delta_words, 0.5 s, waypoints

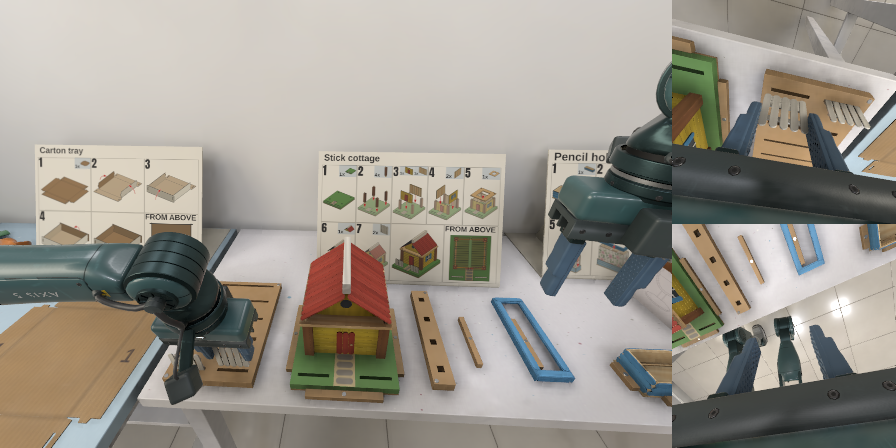R 277 225 225, 0 100 0, 97 0 -23, 55. L -163 390 257, 1 97 22, -100 0 5, 49. Base. Camera 463, 0 53 85, 100 0 0

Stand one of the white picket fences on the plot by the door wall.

R right 0 tipaway 0 L right 172 up 9 near 13 tipaway 0 close 9 B500500500
